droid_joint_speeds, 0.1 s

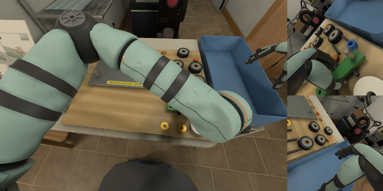R joints 65 107 -30 127 115 -71 50, 479 -291 148, 0 0 -100, 94 34 0, 81, tips 13 -10 103, 18 89 104, 3 90 105. L joints 118 16 -84 111 102 -117 160, 405 -116 30, 0 0 -100, -100 0 0, 24, tips 13 -21 104, 18 -57 105, 3 -57 105. Torso joints 125. Base. Head 7 42. Camera 224 8 392, 51 10 -85, 12 -99 -4

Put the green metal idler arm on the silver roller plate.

[0.00, 0.00, 0.00, 0.00, 0.00, 0.00, 0.00, 0.00, 0.000, 0.000, 0.000, 0.000, 0.000, 0.000, 0.000, 0.000, 0.000, 0.00, 0.00, 0.00, 0.00, 0.00, 0.00, 0.00, 0.89, 0.000, 0.000, 0.000, -0.006, 0.008, -0.009, -0.001, 0.010, -0.003, 0.000, 0.000, 0.000, 0.00, 0.00, 0.00]
